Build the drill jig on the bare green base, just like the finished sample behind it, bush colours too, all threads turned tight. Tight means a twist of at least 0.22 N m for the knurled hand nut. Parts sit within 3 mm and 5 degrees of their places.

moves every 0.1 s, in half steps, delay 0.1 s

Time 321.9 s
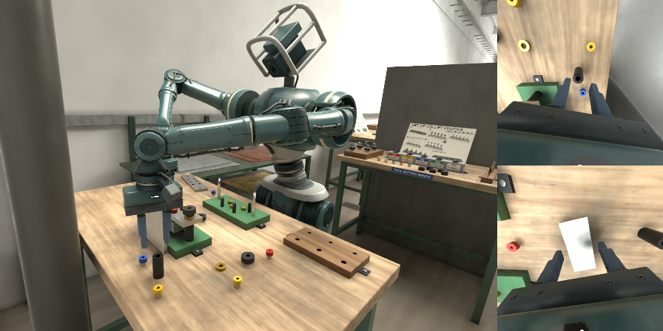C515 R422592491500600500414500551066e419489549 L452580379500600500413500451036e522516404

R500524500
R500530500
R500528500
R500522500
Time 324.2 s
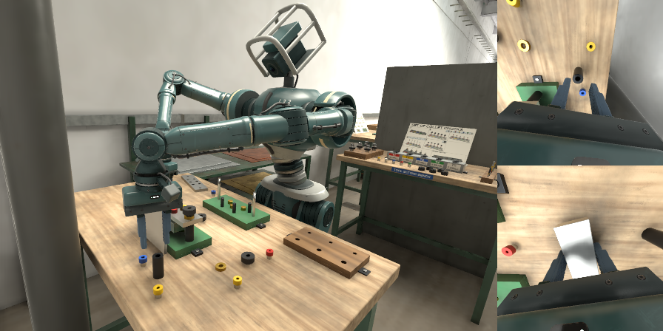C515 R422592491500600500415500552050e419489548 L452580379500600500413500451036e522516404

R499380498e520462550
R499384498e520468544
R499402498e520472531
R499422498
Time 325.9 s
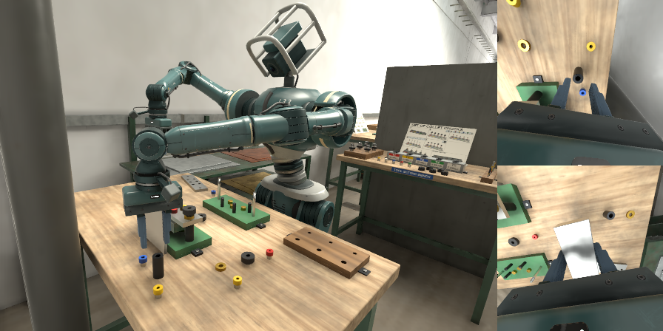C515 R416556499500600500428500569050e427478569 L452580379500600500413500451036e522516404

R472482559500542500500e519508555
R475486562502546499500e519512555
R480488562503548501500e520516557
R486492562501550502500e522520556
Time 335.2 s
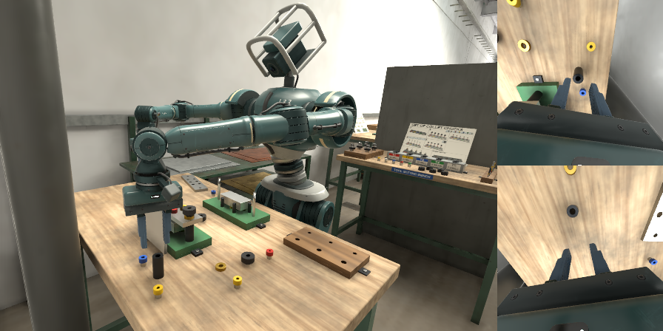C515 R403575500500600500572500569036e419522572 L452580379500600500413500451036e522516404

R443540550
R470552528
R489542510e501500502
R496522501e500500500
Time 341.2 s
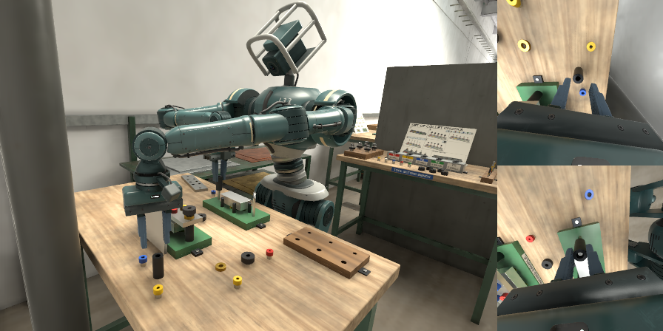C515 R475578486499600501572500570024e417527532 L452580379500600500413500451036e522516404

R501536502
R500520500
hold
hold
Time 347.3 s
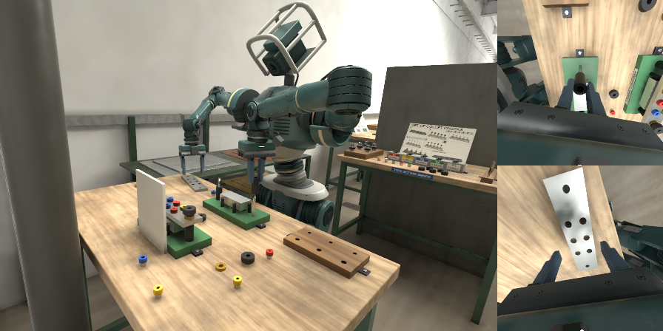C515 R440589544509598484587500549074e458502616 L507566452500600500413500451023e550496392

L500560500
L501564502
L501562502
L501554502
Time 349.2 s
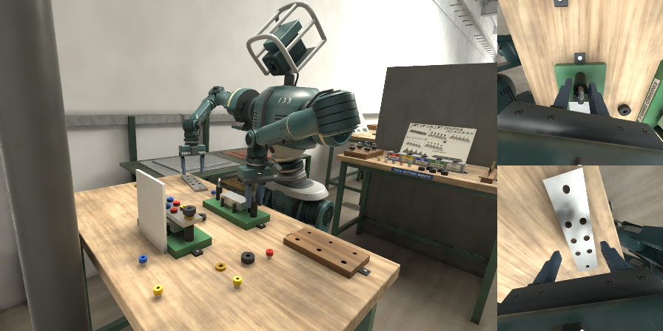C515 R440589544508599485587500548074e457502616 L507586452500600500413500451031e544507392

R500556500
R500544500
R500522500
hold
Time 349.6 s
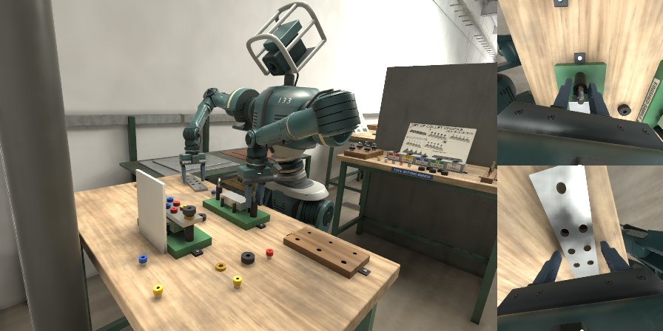C515 R441599544508599486587500549074e452504613 L507586452500600500413500451031e544507392

hold
hold
R500500500500500500460
R500500500500500500460
R500500500500500500460
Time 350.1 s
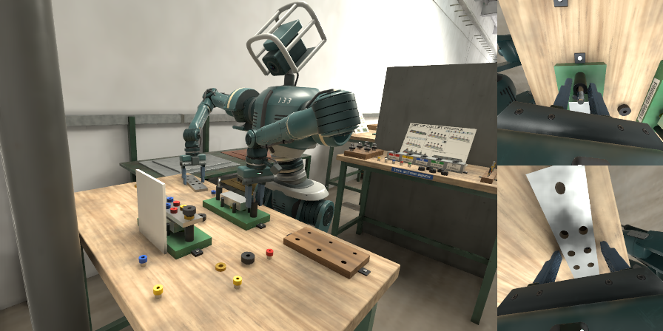C515 R441600544508599486587500549070e451504613 L507586452500600500413500451031e544507392

R500500500500500500460
R501500502500500500490
R501500502500500500490
R501500502500500500490
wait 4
R502474499494500496500 L500478500
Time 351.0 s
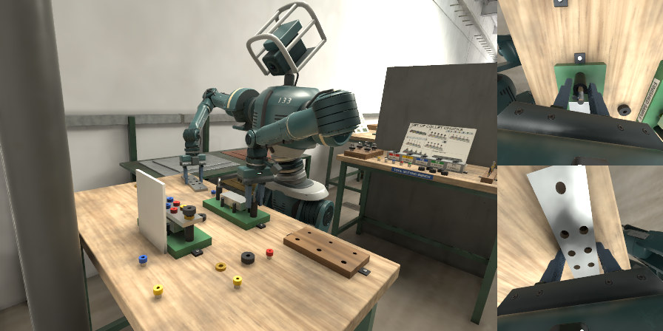C515 R440600544508599485587500549058e451504613 L507586452500600500413500451031e544507392

R503446497484498491500e549482525 L500456500
R501416491474498486500 L502438499
R501396491471498485500 L500438494500500500507
R499386492474496486500 L489454464
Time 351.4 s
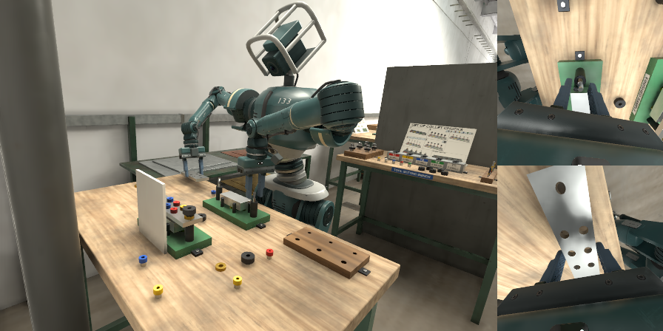C515 R441589543517595473586499550058e459501617 L507576452500600500413500451032e546503392

R502384493479496488500e563498522 L477478430
R502384495489496493500e545502514 L474498408
R502384495495496498500e531504508 L471510400
R504386492500494500500e512506504 L470516398
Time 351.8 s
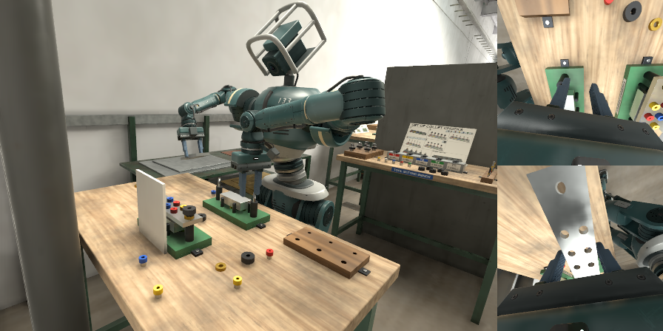C515 R442565542524590463585499553058e472499621 L502572437500600500413500451038e556500390

R505390483 L470516398
R513404459501496502500 L470518398
R523420434501496502500 L470518398
R535448413502494499500 L470518398e504506499
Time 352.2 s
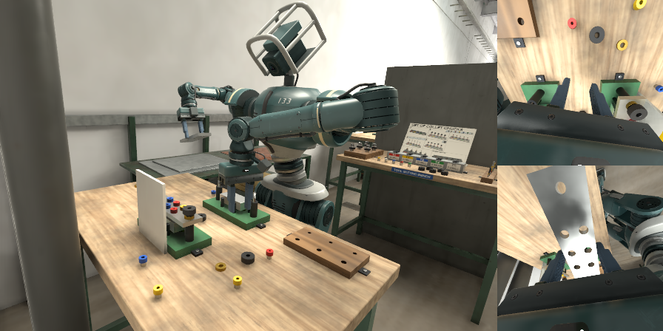C515 R444545537524590464583500556058e471501621 L495576416500600500413500451038e563504388

R540474403500494500500 L471520400
R540488399501494502500 L470526403
R542492398501494502500 L472538410
R545494399503494501500e358576362 L481548439
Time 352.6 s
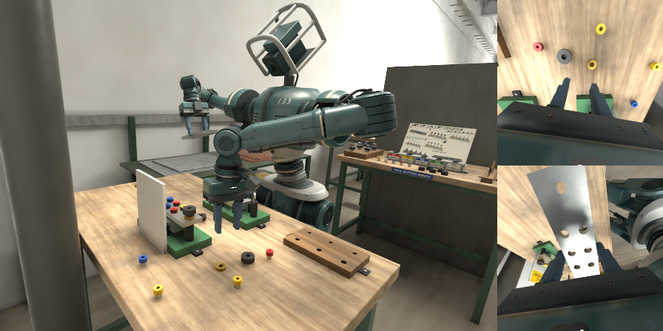C515 R451540517524592468581500559058e447506610 L489581395500600500413500451038e562507388

R553496403503496501500e381568336 L489552468
R562494410503496503500 L496538489
R573494419503494503500 L501522497
R583492428503494503500 L501508502
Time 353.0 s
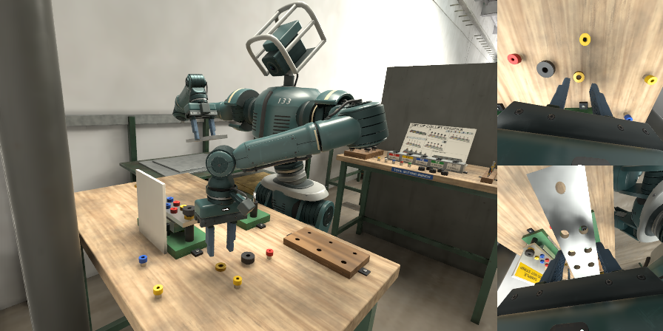C515 R462541497522593472579500561058e421520578 L487589388500600500413500451038e558512388

R591494438505494502500 L501504502500500500500
R594494448506494504500
R598496453506494504500
R597502455506494504500
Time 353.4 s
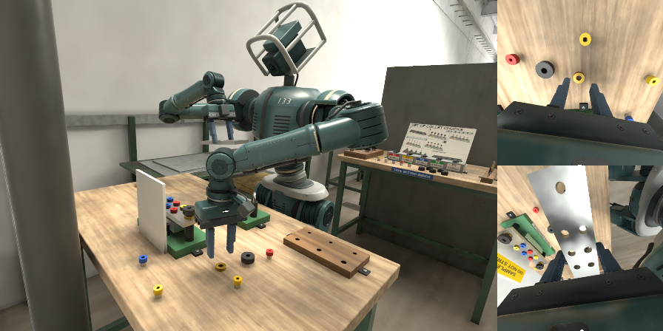C515 R480541484519595477577500564058e415520542 L487590389500600500413500451038e558512388

R593514457506494504500
R580538461506494506500
R563564469506494506500
R539586484506494506500
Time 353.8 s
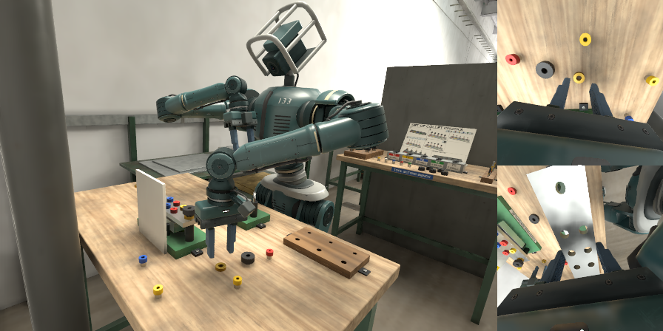C515 R498548475515597482574501567058e422517514 L487590389500600500413500451038e558512388

R518594496506496504500
R503584503506496504500
R499564503505498502500
R499538503
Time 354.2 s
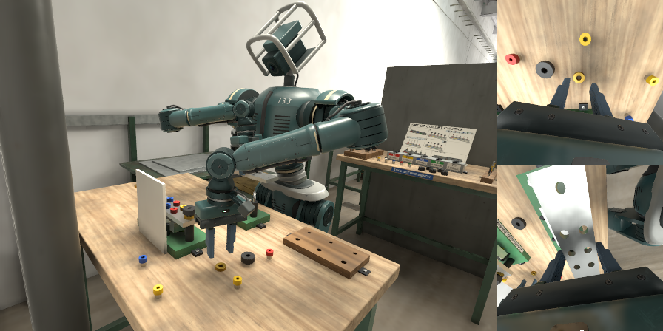C515 R502567473512598487572500569058e426526507 L487590389500600500413500451038e558512388

R499516503
R499502503
R498498501
hold
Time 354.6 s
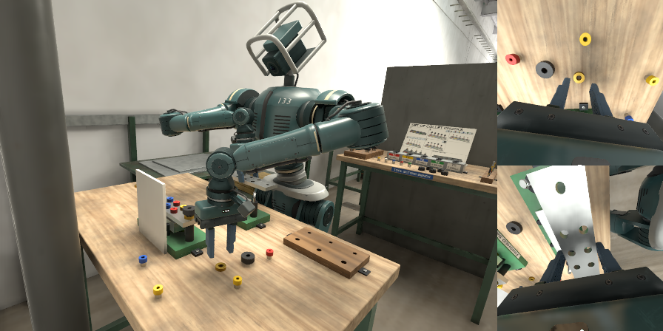C515 R502571474512598488572500569058e427529508 L487590389500600500413500451038e558512388

hold
hold
R480494490501498502500
R457494479
R446494473501500502500
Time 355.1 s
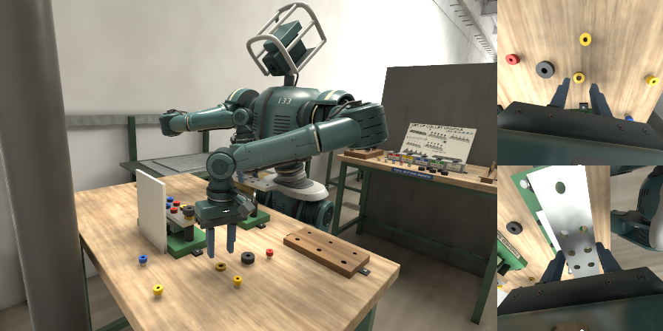C515 R501571473512599488572500570058e426529509 L487590389500600500413500451038e558512388

R453494476499500503500
R474496486
R492498496
R500502500
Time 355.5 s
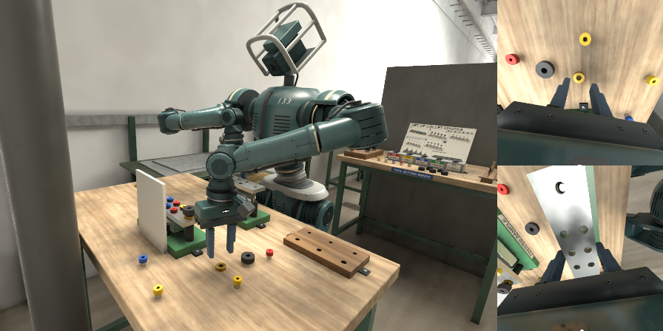C515 R491572468511599488571501570058e423528515 L487590389500600500413500451038e558512388

R500504500
R500504500
R501502502
hold
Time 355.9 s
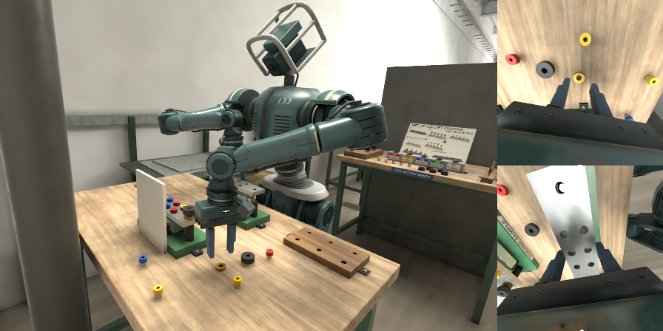C515 R491573468510599489572501570058e423529515 L487590389500600500413500451038e558512388

R500496500500500500500
hold
hold
R501504502
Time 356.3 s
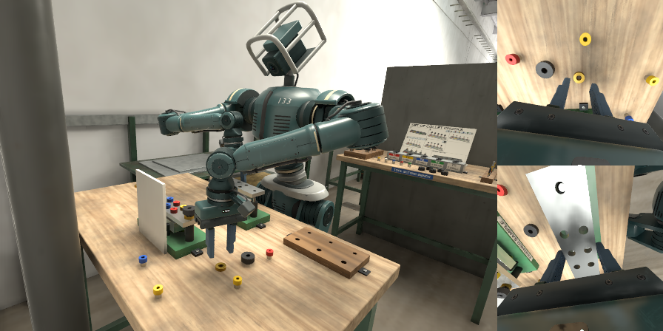C515 R491574468510599489572501570058e423530515 L487590389500600500413500451038e558512388

R501516502
R501522502
R500520500
R500514500
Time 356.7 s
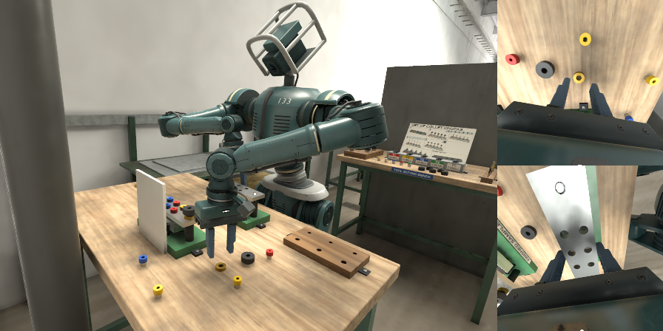C515 R491578468511599488572501570058e423532516 L487590389500600500413500451038e558512388

R499508503
R498500501
R500498500501500502500
R500498500
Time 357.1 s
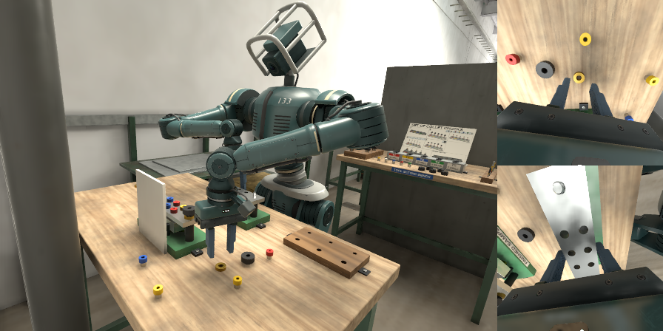C515 R491581468510599488572501570058e423534516 L487590389500600500413500451038e558512388

hold
R500504500500500500510
hold
hold
hold
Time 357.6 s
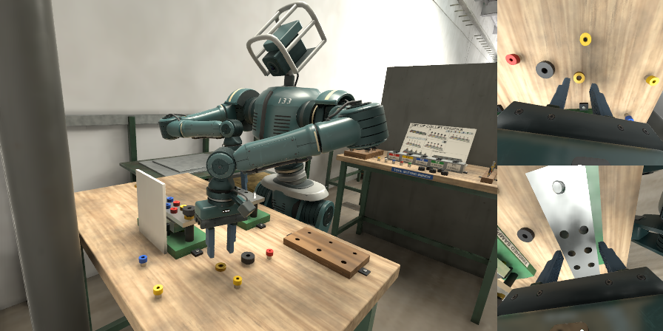C515 R491581468511599488572501570068e423534516 L487590389500600500413500451038e558512388

hold
L500500500
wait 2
L501512502
L502526506
L501540504
L501546502
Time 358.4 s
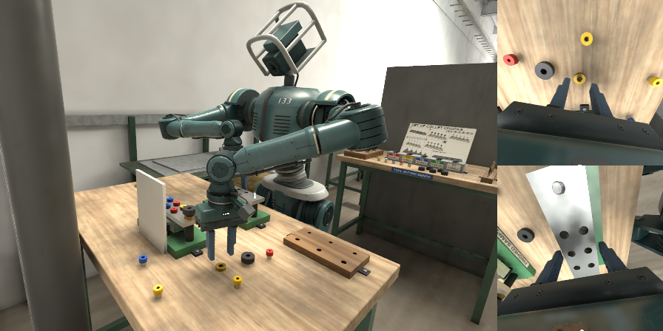C515 R491581468510599488572501570068e423534516 L487593389500600500413500451038e558514388

L502536499
L500520500
hold
hold
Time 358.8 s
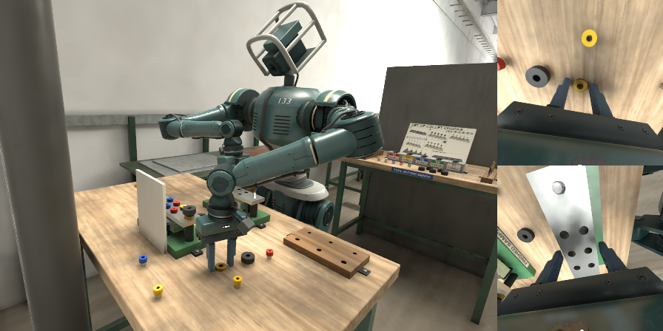C515 R491581468510599488572501570068e423534516 L487600389500600500413500451038e556517388

L500500500500500500462
hold
hold
hold
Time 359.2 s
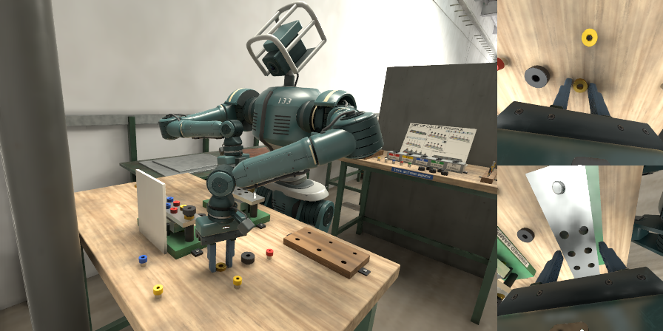C515 R491581468510599488572501570068e423534516 L487600389500600500413500451027e556517388

hold
hold
R500482500 L506474517
R494462502 L512448540
R475448513501500502500 L521436567
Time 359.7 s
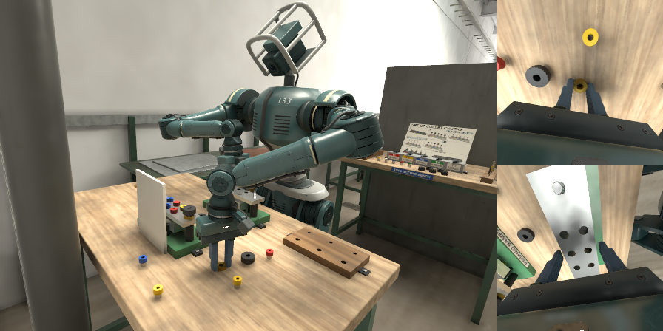C515 R491580468510599488572501570068e423533516 L487599390500600500413500451025e557516388

R450448526503500503470 L526444586e521462499
R424464537503500503500e464464578 L530448596
R410486547503500503500 L529450600
R403502549 L530448602
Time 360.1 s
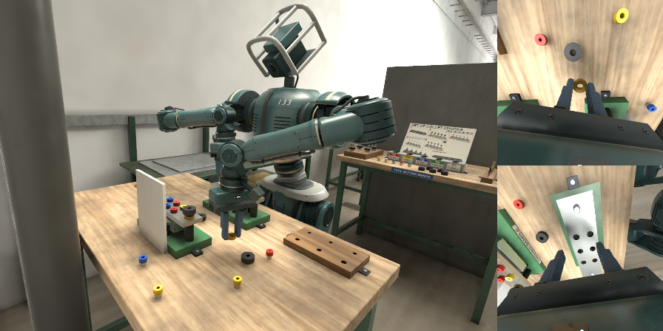C515 R482570473509599490572501570055e418527525 L493587407500600500413500452025e561509388

R404510551503500503500 L532452601
R403510549503500503500 L532450601
R403510549503500503500 L530450602
R401512550503500503500 L530452602
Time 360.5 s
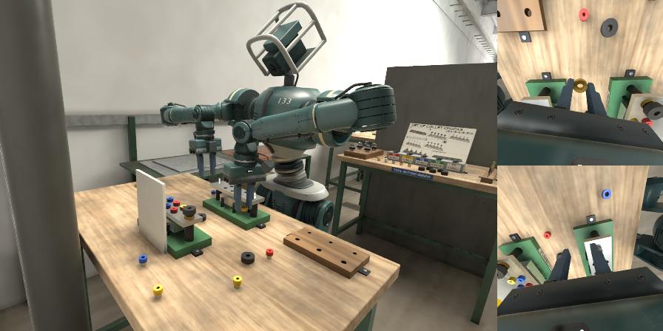C515 R462571484507599491572501570038e415524550 L499576428500600500413500451025e560503389

R401512550503500503500 L530460597
R403510549504500505500 L524484579
R403510549504500505500 L517508555
R401510550 L508516529
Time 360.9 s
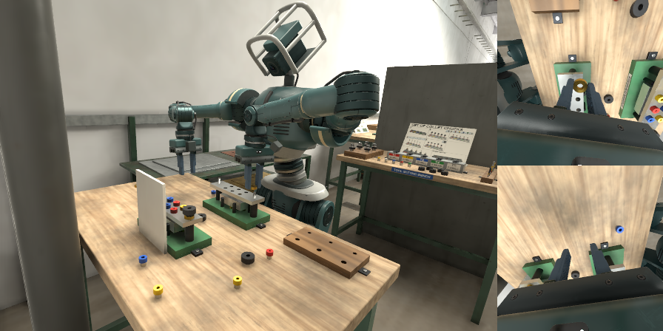C515 R442574495506600493572500570038e418522571 L505569447500600499413500452025e552498391

R401510550503500503500 L501514510
R403510549504500505500
R403510549504500505500 L500504500
R403510549503500503500
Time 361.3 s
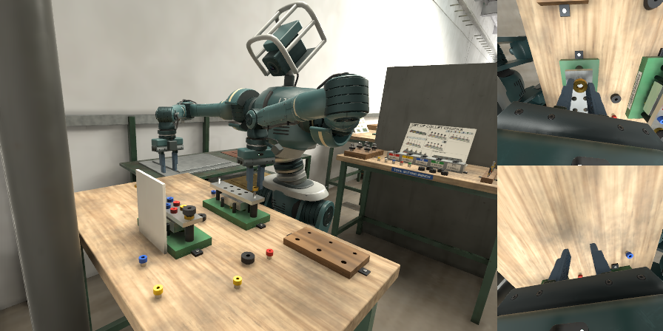C515 R422576506504600496572500570038e423520583 L507571451500600500413500451025e549499392

R404510551503500503500
R404512551504500505500e508490516
R404512551
R405520549503502503500
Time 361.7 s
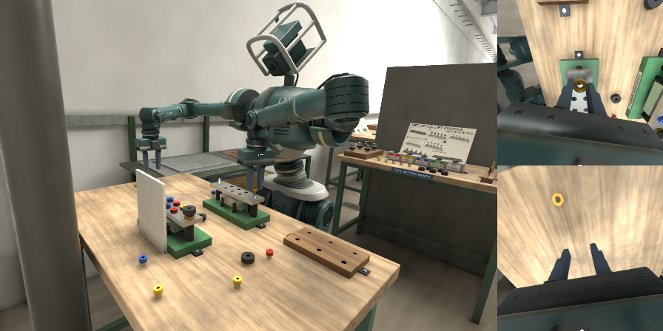C515 R401578517502600498571500570038e426519588 L507572451500600500413500451025e549499392

R414534545503502503500
R439546530503500503500
R467550516
R489538506
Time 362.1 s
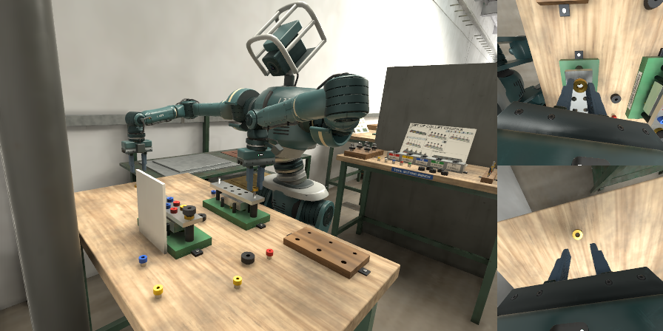C515 R384584526501600500572500569038e426520588 L506572451500600500413500451025e549499392

R498520501501500502500
R500508500
R500504500
R500502500
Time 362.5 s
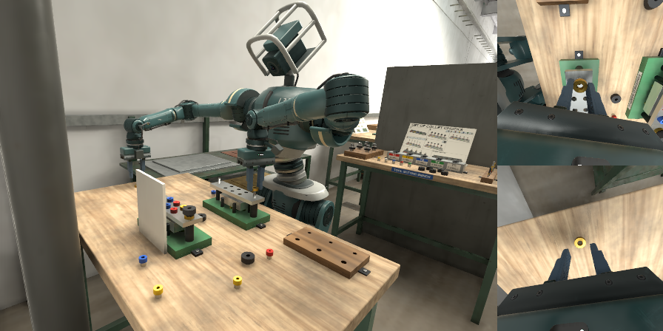C515 R383590526500600500572500569038e425521587 L507572451500600500413500451025e549499392

hold
hold
L501504502
L501508504
L501508504
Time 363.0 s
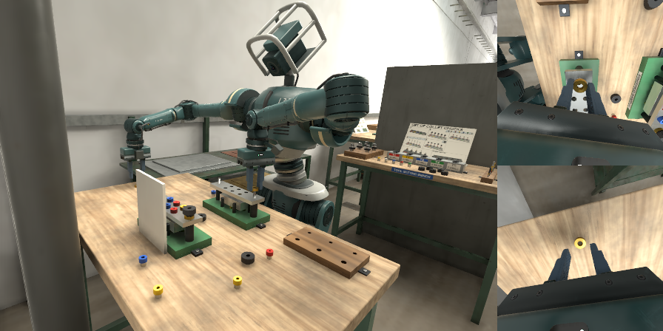C515 R383590527500600500572500569038e425521587 L507572451500600500413500451025e548500392

L501506502
L501508502
L500512500
L500522500
